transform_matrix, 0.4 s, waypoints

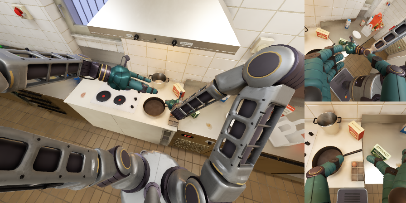R 643 -51 1188, 69 0 -72, 0 -100 0, 87, tips 0 -59 232, 37 163 207, 0 56 234, -37 164 207. L 458 159 1540, 32 -78 -54, -63 -60 49, 92, tips 0 62 232, 37 -59 235, 0 -59 235, -37 -59 235. Camera 43 21 2043, 54 15 -83, 27 -96 0
right matrix: 0.720 -0.001 0.694 0.643 0.002 -1.000 -0.004 -0.051 0.694 0.004 -0.720 1.188; gripper: 0.087; thumb: 0.000 -0.059 0.232; index: 0.037 0.163 0.207; middle: 0.000 0.056 0.234; ring: -0.037 0.164 0.207
left matrix: 0.709 -0.629 0.317 0.458 -0.186 -0.602 -0.777 0.159 0.680 0.492 -0.544 1.540; gripper: 0.092; thumb: 0.000 0.062 0.232; index: 0.037 -0.059 0.235; middle: 0.000 -0.059 0.235; ring: -0.037 -0.059 0.235

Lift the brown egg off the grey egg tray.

right matrix: 0.721 0.000 0.693 0.643 0.003 -1.000 -0.003 -0.051 0.693 0.004 -0.721 1.086; gripper: 0.088; index: 0.037 0.164 0.207; middle: 0.000 0.057 0.234
left matrix: 0.710 -0.629 0.317 0.459 -0.187 -0.602 -0.776 0.159 0.679 0.492 -0.545 1.438; thumb: 0.000 0.061 0.232
